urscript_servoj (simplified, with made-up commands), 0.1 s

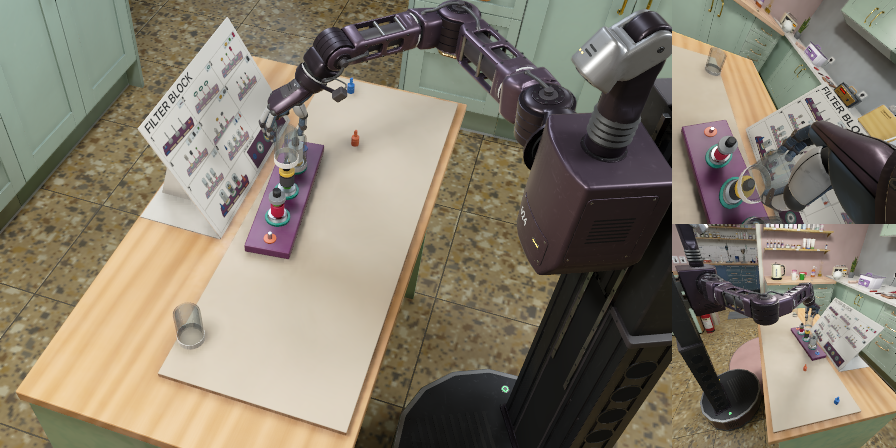R joints 83 80 -82 102 -102 57 -163, 483 -382 199, 0 0 -100, 99 13 0, 43, tips 12 11 105, 20 66 105, 5 66 105, -8 35 47, -18 35 43. Torso joints 686. Base. Camera 562 749 1168, -11 -67 -74, -99 13 4
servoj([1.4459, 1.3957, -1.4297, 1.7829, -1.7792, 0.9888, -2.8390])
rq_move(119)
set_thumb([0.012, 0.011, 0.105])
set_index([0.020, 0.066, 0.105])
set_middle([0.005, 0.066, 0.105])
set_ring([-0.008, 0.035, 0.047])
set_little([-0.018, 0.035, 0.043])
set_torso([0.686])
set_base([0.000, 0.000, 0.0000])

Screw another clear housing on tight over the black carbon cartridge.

servoj([1.4237, 1.3935, -1.4406, 1.7869, -1.8021, 0.9600, -2.8238])
rq_move(166)
set_thumb([0.014, 0.023, 0.103])
set_index([0.019, 0.059, 0.104])
set_middle([0.005, 0.061, 0.104])
set_ring([-0.009, 0.035, 0.047])
set_base([0.000, 0.000, -0.0003])
